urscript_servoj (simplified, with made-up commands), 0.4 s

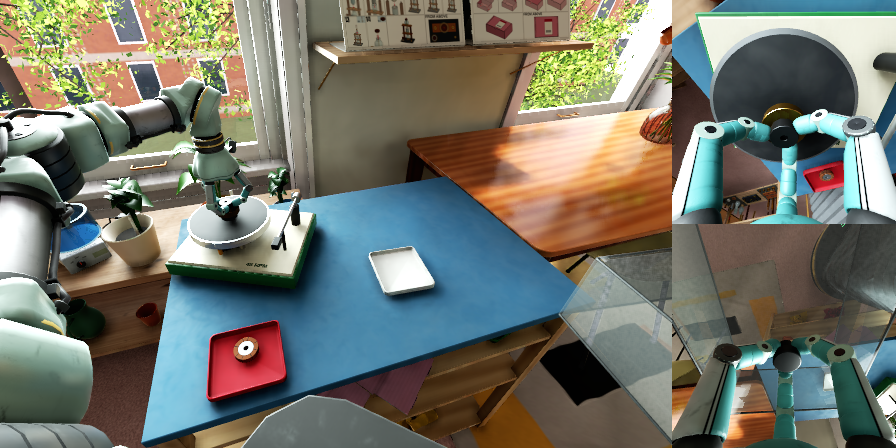R joints 126 59 -94 107 -119 142 86, 398 -332 302, 0 0 -100, 0 100 0, 15, tips 0 -13 144, 14 10 144, -13 10 145. L joints 109 59 -112 68 -113 107 -72, 529 510 127, 0 0 -100, 71 -70 0, 25, tips 0 20 133, 12 -17 131, -20 -4 131. Torso joints 250. Base. Head 24 38. Camera 104 35 533, 72 32 -62, 41 -91 0
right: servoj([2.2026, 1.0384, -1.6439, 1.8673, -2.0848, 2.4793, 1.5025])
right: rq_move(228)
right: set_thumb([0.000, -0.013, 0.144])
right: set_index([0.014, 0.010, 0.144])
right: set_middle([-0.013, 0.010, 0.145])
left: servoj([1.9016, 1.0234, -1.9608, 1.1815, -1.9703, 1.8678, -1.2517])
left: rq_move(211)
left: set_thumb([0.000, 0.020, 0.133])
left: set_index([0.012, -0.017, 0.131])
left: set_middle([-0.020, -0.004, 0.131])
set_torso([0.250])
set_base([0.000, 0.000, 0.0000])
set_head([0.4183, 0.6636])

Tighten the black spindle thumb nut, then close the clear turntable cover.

right: servoj([2.2076, 1.0364, -1.6450, 1.8646, -2.0848, 2.4838, 1.4992])
right: rq_move(180)
right: set_thumb([0.003, 0.016, 0.124])
right: set_index([-0.033, -0.015, 0.083])
right: set_middle([0.033, -0.013, 0.093])
left: servoj([1.9169, 1.0282, -1.9406, 1.1818, -1.9930, 1.9034, -1.0076])
left: rq_move(195)
left: set_thumb([0.000, 0.025, 0.133])
left: set_index([0.016, -0.020, 0.132])
left: set_middle([-0.024, -0.006, 0.131])
